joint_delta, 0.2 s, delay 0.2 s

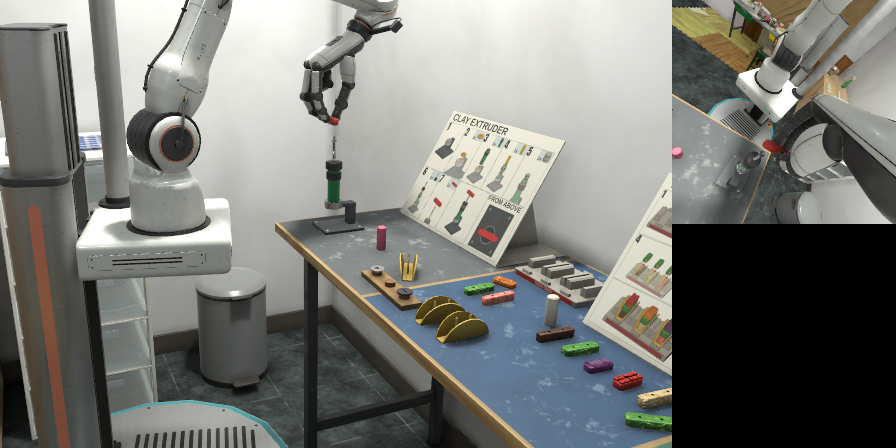R joints -29 20 83 -52 149 134, 431 221 282, 0 0 -100, -97 -25 0, 10, tips 21 52 176, 34 83 177, 9 84 177, -15 61 79, -31 59 72. Torso joints 466. Base. Camera 179 -1395 549, 16 94 -32, 99 -16 1

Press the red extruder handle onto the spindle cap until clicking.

R509520500484499488490t504534486i497483493m499485493r500501500l501499501 B500500500
